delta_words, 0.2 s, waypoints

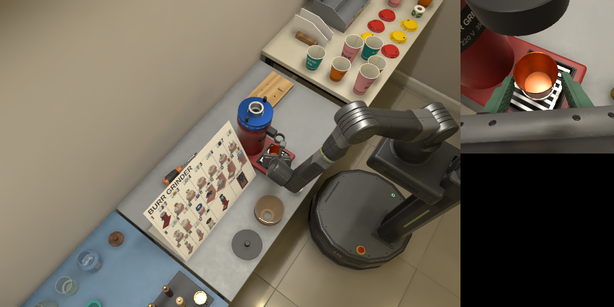R 235 1360 729, 8 71 70, 99 -1 -11, 66. Base. Camera 1450, 3 88 47, 100 -3 0

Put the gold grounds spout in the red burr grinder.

R left 2 up 15 near 15 tipaway 0
